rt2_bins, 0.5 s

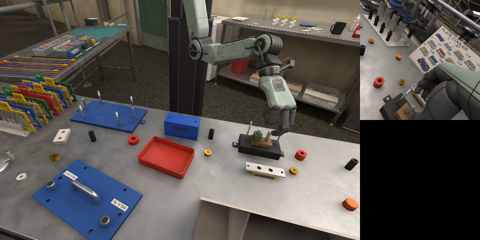R 540 408 125, 6 3 -100, 94 34 6, 42, tips 19 25 149, 31 87 150, 8 87 150, -13 48 79. Camera 1079 192 518, -77 -16 -62, -21 98 2

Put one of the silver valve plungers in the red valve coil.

0 128 128 117 128 128 128 178 129 132 128 127 123 128 128 125 128 128 128 128
